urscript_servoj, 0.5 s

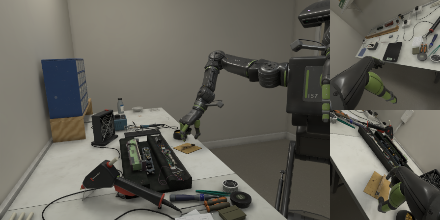R joints 57 118 -90 128 34 -29 70, 297 -507 798, 10 -5 -99, 94 -34 11, 38, tips 14 10 114, 15 83 116, 6 43 74, -10 41 64, -21 39 58. L joints 97 14 -72 93 61 -100 72, 513 -12 1015, 0 0 -100, -100 0 0, 96, tips 15 12 123, 21 -106 124, 4 -106 125, -13 -107 122, -28 -104 102. Torso joints 312. Camera 1221 -47 1167, -82 -52 -22, -53 85 -5
servoj([1.0026, 2.0613, -1.5730, 2.2427, 0.5847, -0.5074, 1.2260]) # right
rq_move(154) # right
set_thumb([0.014, 0.010, 0.114]) # right
set_index([0.015, 0.083, 0.116]) # right
set_middle([0.006, 0.043, 0.074]) # right
set_ring([-0.010, 0.041, 0.064]) # right
set_little([-0.021, 0.039, 0.058]) # right
servoj([1.6953, 0.2396, -1.2648, 1.6268, 1.0683, -1.7480, 1.2644]) # left
rq_move(0) # left
set_thumb([0.015, 0.012, 0.123]) # left
set_index([0.021, -0.106, 0.124]) # left
set_middle([0.004, -0.106, 0.125]) # left
set_ring([-0.013, -0.107, 0.122]) # left
set_little([-0.028, -0.104, 0.102]) # left
set_torso([0.312])

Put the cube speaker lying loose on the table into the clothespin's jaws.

servoj([0.8803, 2.0283, -1.4201, 2.1990, 0.7928, -0.5291, 1.1029]) # right
rq_move(121) # right
set_thumb([0.015, 0.002, 0.124]) # right
set_index([0.015, 0.093, 0.125]) # right
set_ring([-0.010, 0.040, 0.065]) # right
set_little([-0.021, 0.039, 0.059]) # right
